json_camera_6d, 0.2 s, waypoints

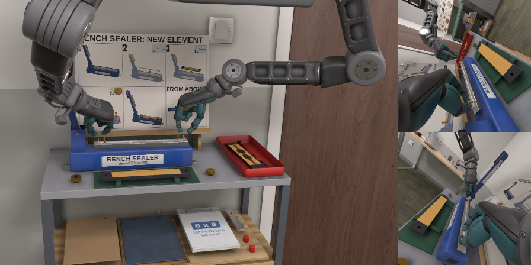R -40 -11 1334, -24 90 36, -96 -18 -21, 4, tips 15 33 124, 16 61 125, 6 44 75, -10 40 66. L -284 -1 1273, -19 58 79, -95 10 -30, 4, tips 15 -33 125, 15 -60 126, 6 -44 74, -10 -40 66. Base. Camera 504, 4 -95 -29
{"right": {"position": [-0.040, -0.011, 1.334], "rotation": [0.122, 0.392, -0.912, -0.962, -0.178, -0.205], "gripper": 0.004, "thumb": [0.015, 0.033, 0.124], "index": [0.016, 0.061, 0.125], "middle": [0.006, 0.044, 0.075], "ring": [-0.010, 0.040, 0.066]}, "left": {"position": [-0.284, -0.001, 1.273], "rotation": [0.257, 0.810, -0.527, -0.947, 0.102, -0.305], "gripper": 0.004, "thumb": [0.015, -0.033, 0.125], "index": [0.015, -0.060, 0.126], "middle": [0.006, -0.044, 0.074], "ring": [-0.010, -0.040, 0.066]}, "base": [0.000, 0.000, 0.000]}

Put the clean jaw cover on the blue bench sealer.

{"right": {"position": [-0.040, -0.011, 1.332], "rotation": [0.122, 0.393, -0.912, -0.962, -0.178, -0.206], "gripper": 0.004, "thumb": [0.015, 0.034, 0.124], "index": [0.016, 0.061, 0.125], "middle": [0.006, 0.044, 0.075], "ring": [-0.010, 0.040, 0.066]}, "left": {"position": [-0.284, -0.001, 1.272], "rotation": [0.256, 0.811, -0.526, -0.947, 0.102, -0.304], "gripper": 0.004, "thumb": [0.015, -0.033, 0.124], "index": [0.016, -0.061, 0.125], "middle": [0.006, -0.044, 0.074], "ring": [-0.010, -0.040, 0.066]}, "base": [0.000, 0.000, 0.000]}
